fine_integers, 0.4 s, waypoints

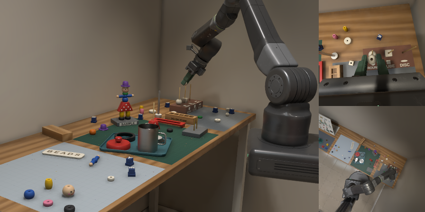R 475 -573 151, 53 -19 -83, -33 -95 1, 21. Base. Camera 222 1256 458, 20 -95 -23, -98 -21 4
47451,-57346,15120,28698,-4766,8768,2136,0,0,0

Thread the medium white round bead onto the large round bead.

49569,-58235,14618,28696,-4766,8771,1770,-2,-16,0
